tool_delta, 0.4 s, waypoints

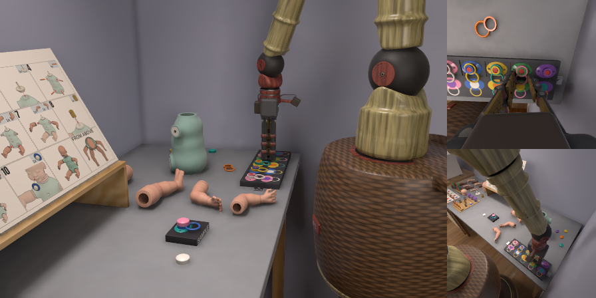R 141 399 1277, 0 100 -1, 17 1 99, 31. Base. Camera 437, 0 29 96, 100 1 0

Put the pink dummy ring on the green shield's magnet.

R500500500500500500515 B500500500
